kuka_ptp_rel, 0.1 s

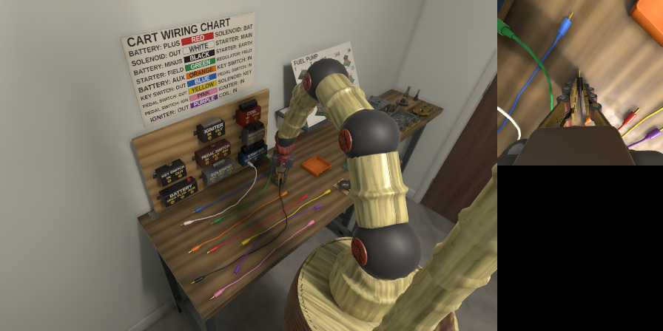R joints 39 43 30 77 -7 23 29, 534 -418 902, 6 -11 -99, -87 -49 0, 12. Torso joints 401. Camera 45 434 1833, 47 -59 -65, -78 -63 1

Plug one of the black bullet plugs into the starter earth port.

PTP_REL {A1 0.01, A2 -1.65, A3 -0.11, A4 1.14, A5 0.54, A6 0.18, A7 -1.46}
GRIP(7.4)
